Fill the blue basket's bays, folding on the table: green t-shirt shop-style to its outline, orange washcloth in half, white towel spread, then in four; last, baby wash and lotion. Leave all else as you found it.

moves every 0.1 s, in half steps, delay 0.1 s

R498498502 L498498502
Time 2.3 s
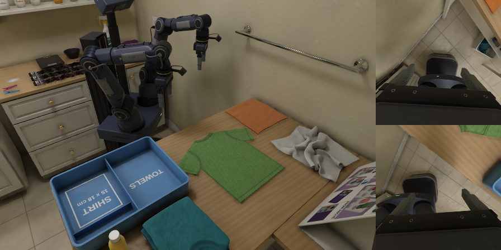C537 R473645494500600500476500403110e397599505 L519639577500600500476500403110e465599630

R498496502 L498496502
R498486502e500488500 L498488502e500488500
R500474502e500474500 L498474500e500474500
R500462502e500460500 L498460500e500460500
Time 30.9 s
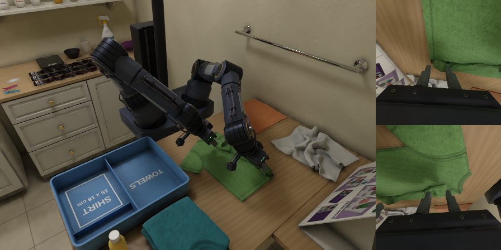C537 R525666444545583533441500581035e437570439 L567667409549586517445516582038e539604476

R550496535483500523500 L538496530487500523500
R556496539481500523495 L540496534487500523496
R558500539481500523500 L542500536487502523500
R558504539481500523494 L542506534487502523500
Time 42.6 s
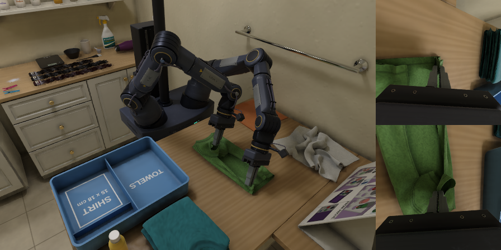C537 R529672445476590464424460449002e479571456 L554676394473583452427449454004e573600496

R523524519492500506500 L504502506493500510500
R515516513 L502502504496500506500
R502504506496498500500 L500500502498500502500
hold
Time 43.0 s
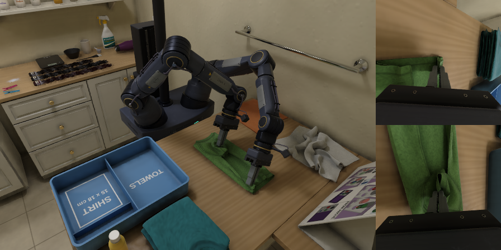C537 R533676447473588460426455451002e488575459 L555677395468579448430443457004e578603499

R498498500500500500500
hold
hold
hold
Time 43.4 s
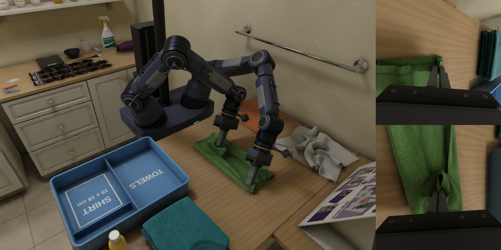C537 R533676447473588460426455451002e488575459 L555677395468579448430443457004e578603499

hold
L498498500
R496500500
L496498500
hold
L498498500
hold
R504496504 L500498502
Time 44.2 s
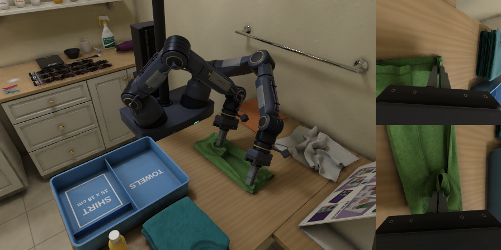C537 R533676447473588460426455451002e488575458 L555677395468579448430443457004e578603499

R511496509 L504498506
R515496513502500498500 L508498508
R517496515504500496500 L508498508504500496500
R515494511506498492520 L504498506506500492517
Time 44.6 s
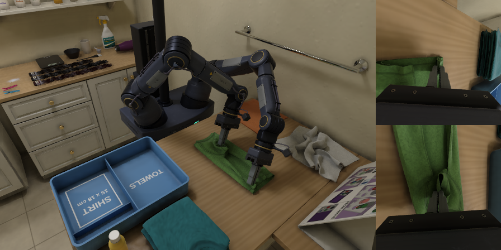C537 R535675449474588461425456450002e489576459 L556677396468579448430444457004e579603500

R506496508507498490500 L500496504507498490500
R500498504507500488500 L500500504509498487500
R500500504509500485500 L500498502511498485500
R504500506513498483500 L506500506513498483500
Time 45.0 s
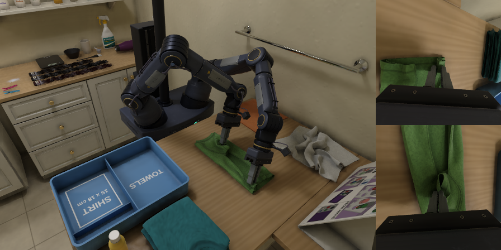C537 R537675450482592466422466447002e486574457 L557677397476585454425453453021e574599497

R511498509517496479500 L513500511517496477500
R515498511517498477500 L519502517519496473500
R517498513517498477500 L521500519521496473500
R517496515515498479500 L523498519519496475500
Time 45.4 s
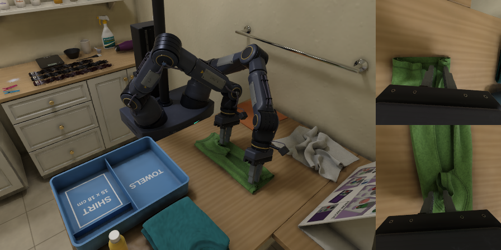C537 R539675452496597475420482443022e480572454 L560677399490592463421470447021e567595494

R515492513513498481500 L523492519515496479500
R507482512511498485500 L521482521511498485500
R494470508509498489500 L517468525
R480462503506500492500 L514456527
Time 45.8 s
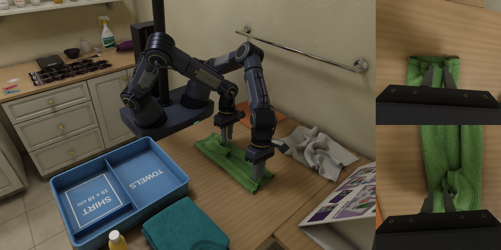C537 R542672454508598484419497441022e475570452 L565675403503596472419486443021e561592492

R466462496502500496500 L510448530
R468472494 L505456522
R482486495 L501476512
hold
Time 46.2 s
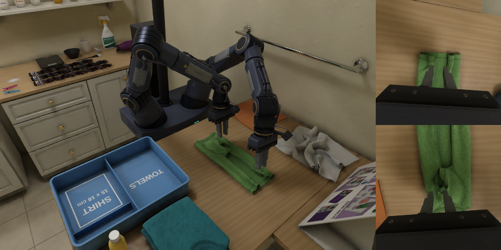C537 R536666454511598486419500441022e465566452 L566666408503596472419486443021e562585498

hold
R498500502
hold
L500498500500500500504
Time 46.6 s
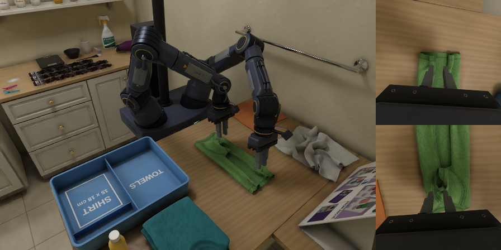C537 R536666454510598486419500441022e465566452 L566666408503596473419486443021e562585499

R496496494500492500500 L500498502500508500500
R491494482500478500505e479506479 L502498502500520498500
R486492471500470500500 L504498504500530496500
R484492463500466498503 L504496504500534496500
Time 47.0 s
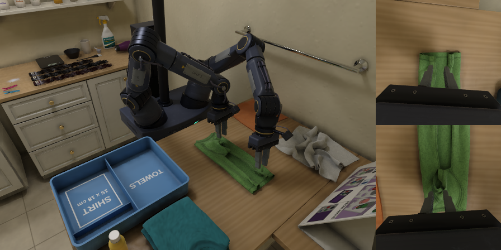C537 R535665451512598487426500433022e463566450 L567666408501596472414487451025e563586499

R486490461500466498500 L506496506500532496500
R486490457500466500500 L506496506500532498500
R489490451500466500500 L508498506500534498500
R491490446500468498500 L508498506500534496504
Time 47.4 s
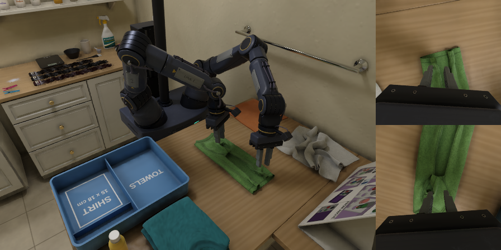C537 R532663441515598491447500415025e454568444 L569665409496596473404489476025e568588500

R495490442500468498500 L508498506500532496500
R497492440500466500500 L508496506500532496500e520518501
R503494438500466500500 L510498505500532498500
R507496438500468500503 L512502507502532498500
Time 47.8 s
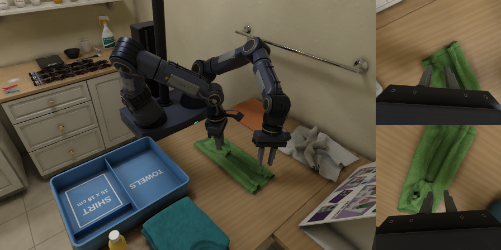C537 R531662430517598494465501406025e450570440 L570665409493596474400492496029e570590501

R513498435500468498500 L512502505500534496500
R516498435498466498504 L510502505500534496500
R521500439498466498500 L510504505500532496500
R525502441498466500500 L508508506502532496500
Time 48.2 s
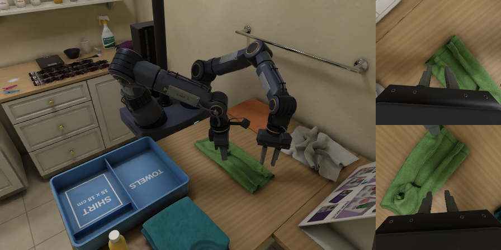C537 R535662414519598499491501400029e451578431 L573666410489597477403494523029e574594501

R529506444500466500500e526552461 L508508504500534496500
R531508446500466498500e530554462 L506508502500534498505
R535510450500466498505e536554468 L502510500500532498500
R538512456498468498503e543554476 L500512500500532496503
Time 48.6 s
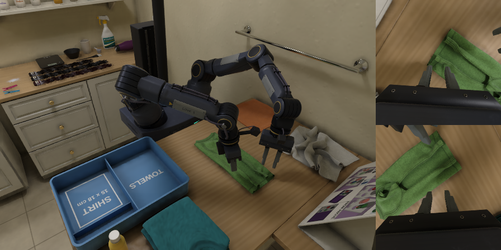C537 R540663404520598504513501401034e455586425 L575668410486597480410496543029e575597500

R538516464498468498500 L500510500500532496500
R538518470498466498500 L500510502500534496500
R537520480500466498500 L498508500500532496500
R535522488500466500500 L498508500502532496500
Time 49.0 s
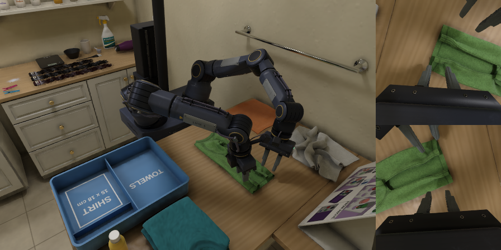C537 R548667396519598508536500407032e464597421 L575670410484597483422498563032e576601498

R532522494498468500500 L498506500502534496500
R528522502498468498500 L498506500500534496500
R516516505500476498500 L496504502500524498500
R506508504500488498505 L496500502500512500504
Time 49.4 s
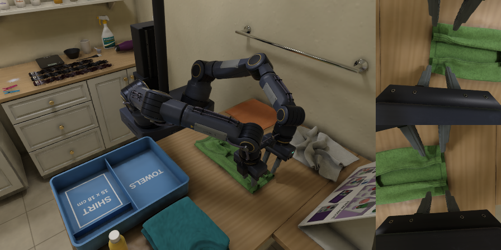C537 R555672395517598512557500418032e473605420 L575672410483598487439500579032e575605495

R500500502 L498498502
hold
hold
R498498502500500500497
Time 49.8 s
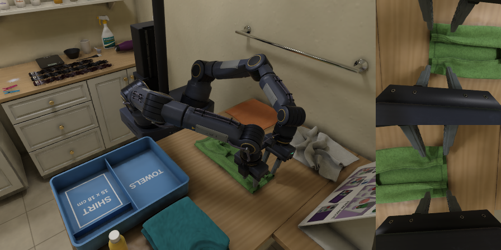C537 R555672396517598513559500419037e474606420 L574672410483598488441499581036e574605494

hold
hold
hold
R498500502 L498502502500500500503
R498512502 L498514504
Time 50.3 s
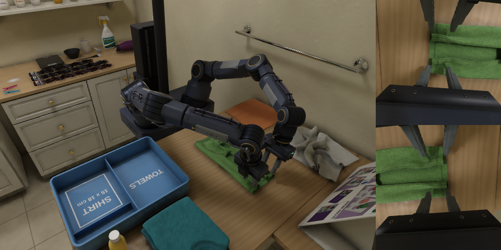C537 R555672396517598513559500419034e474606420 L574672410483598488441499581036e574605494

R498526500 L498528506
R498532502 L500530506
R498528502 L498526504498500498494
R498520502 L498518504
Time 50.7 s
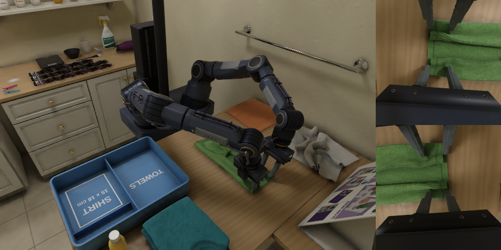C537 R555677395517598513559500419034e474608420 L574677410483598488441499581039e575607494

R498512502 L500512504500500500494
L500506504
hold
R498502502
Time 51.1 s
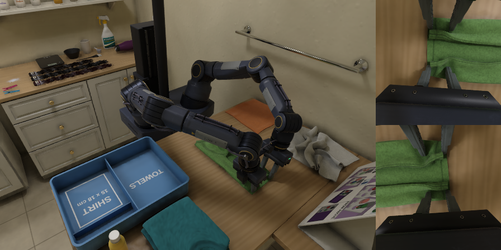C537 R555680396517598513559500419034e474609419 L574680411483598488441500581033e576607495

R498502502500500500493 L500502502500500500494
hold
hold
R498502502500500502504
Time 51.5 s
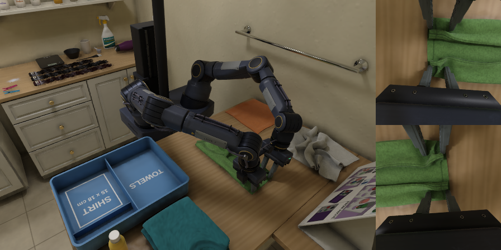C537 R555680396518598512559500419034e473609419 L574680411483598488441500581028e576608495

hold
hold
R498502502500500500494 L498502502500500500494
L498502504
R496502504500500500490 L498502504500500498490
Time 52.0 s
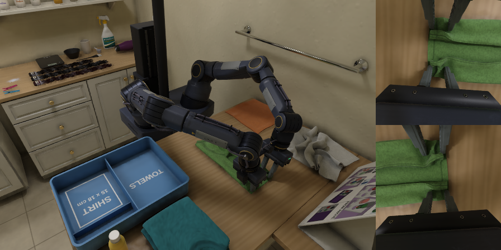C537 R555680396517598512559500419028e474609419 L574680411483598488441500581028e576607495

R496502506 L496502504
R494502506500500500490 L496502506500500500492
R494502506 L496502506
R496502506500500500490 L496502506500500500497
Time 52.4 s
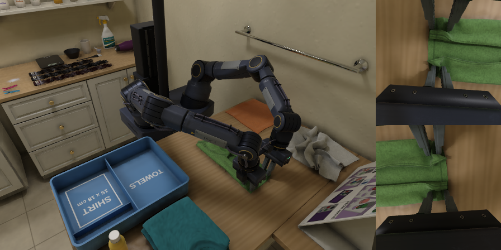C537 R554680396517598512559500419020e473609419 L574680411483598488441500581011e576607495

R496502504500500500491 L496502506
R496502504500500500494 L496502506500500500495
R494504506500500500495 L496502506
L494502506
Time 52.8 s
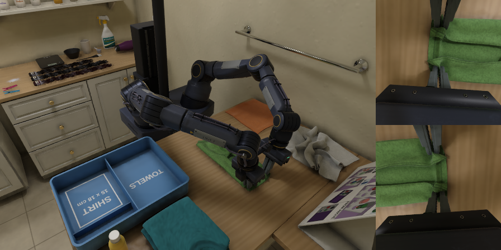C537 R554679397517598512559500419007e472608419 L574680412483598488441500581004e577606496

R494502506 L494502506
R494502506500500502500 L494502506
hold
hold
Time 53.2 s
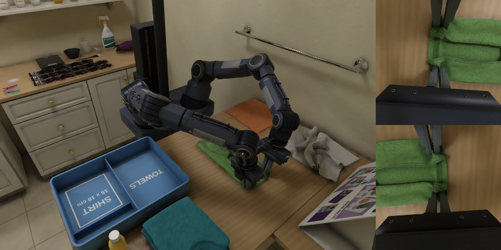C537 R553679397517598512559500419006e471607419 L573680413483598487441500581004e577605497

hold
R491486515498500498500 L489484515498500498500
R481468527496500496500 L481468527496500496500
R476456533494500496500 L476456533494500494500e510456540
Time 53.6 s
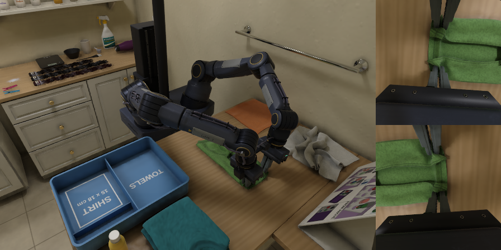C537 R552678399518598511559498419006e470606419 L572678414484598487441501581004e577604498

R476458533494502496500e462462504 L478458533494500496500
R478464531496502496500 L478462531494498496500
R478464529496500496500 L478464531494498496500
R476462531494500496500 L478462531496500496500
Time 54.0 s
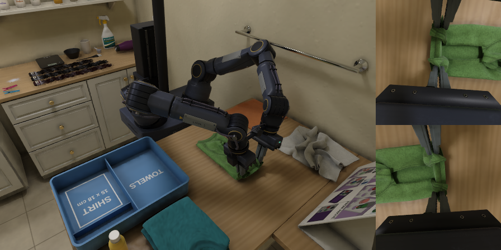C537 R548670406521598507558494419006e462597420 L567670421487598482440507580004e579594506

R476462533494500496500 L480462533496500496500
R478462531496500496500 L478462531494500496500
R480462529496502496500 L478464531494498496500
R478462531494502494500 L478462531494498496500
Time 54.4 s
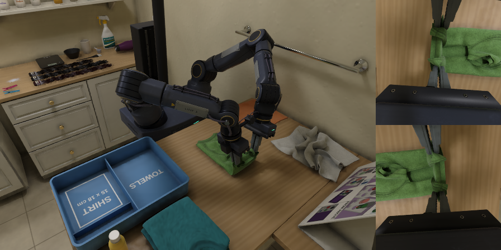C537 R543662412524597503558489419006e455588424 L563662427490597478440512579004e577586514

R476462531494500494500 L478462531496500496500
R476462531494500496500 L478462531496500494500
R478462531494500496500 L478462531494500494500
R480462531494500496500 L478462531494500496500
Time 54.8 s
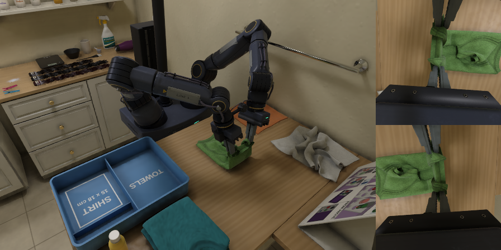C537 R539655418527596498557483419006e448581429 L558655433493596474440517579004e575578522

R478466531496502496500 L478466533494500496500
R478488531496502496500 L478488531494498496500
R478514529494500496500 L480514529494498496500
R479528527494500496500 L480528529496500496500
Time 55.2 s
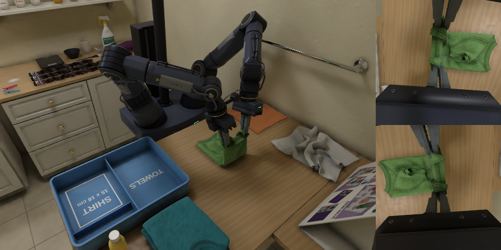C537 R534650424530595494556478420006e442574434 L554650439496595470440522577004e571572530

R480528529496500496500 L480530529496500496500
R478528529496500494500 L480528529494500494500
R478528529494502494500 L480528531494498494500
R478528529494502496500 L478526531494498496500
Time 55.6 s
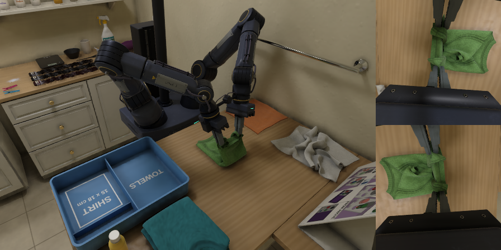C537 R530657430533594491555473421006e439572437 L550657445499594466441527576004e569569533

R480528531494500496500 L480528531494500496500
R480528529494500496500e496492508 L480528529494500496500
R480528529494500494500 L480528529494500496500
R478528529494502494500 L478528529494500496500
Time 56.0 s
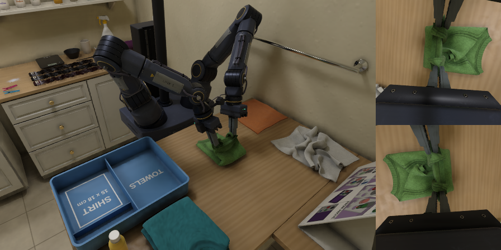C537 R526663436535593486553468422006e438569440 L546663451502593462441532574004e566567536

R478526529494502496500 L480528529494498494500
R480526529494500496500 L480528529494498494500
R480528529494500496500 L480528531494500494500
R478528529494500496500 L480528531496500496500
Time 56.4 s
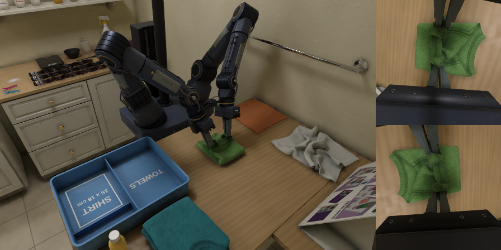C537 R522669442538591482552463423006e439567443 L542669457505591458442537572003e562564535

R479526527494500496500 L482526529496498496500e487496489
R487516519 L487516519
L494506508498500498500
hold
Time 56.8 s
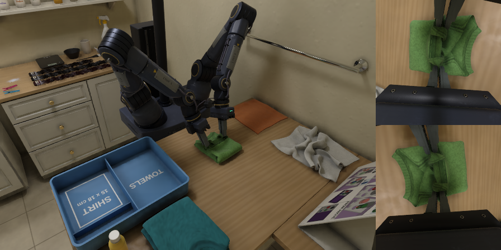C537 R519673446540589479551460424006e441565445 L538673461507589456442540571003e559563534

hold
R494498506 L494498506
R489498515 L491498511
R487498519 L487498515
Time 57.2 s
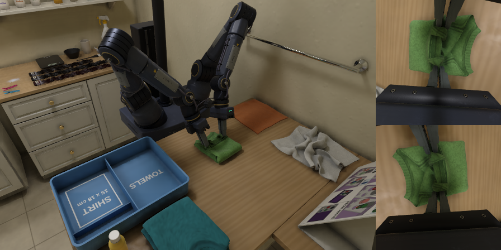C537 R518673447540589480551460424006e441565445 L538673462507589455443540571003e559563534

R489500515500502500516 L489500515502500500518
R492500508506500504500 L494500508506500504500
R496500504513498509520 L498500504513502509522
R498500504517498511500 L498500502517502513500
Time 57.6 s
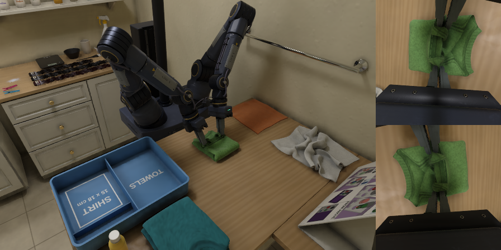C537 R516673449538591482552463423012e440565447 L536673464506591458442537572003e559562534

R496502506519498513500 L496500506519502513500
R491502513519498515500 L489502513519502513500
R485502521519496515500 L483504521519504515500
R482504529519496513500 L479504527517504513500
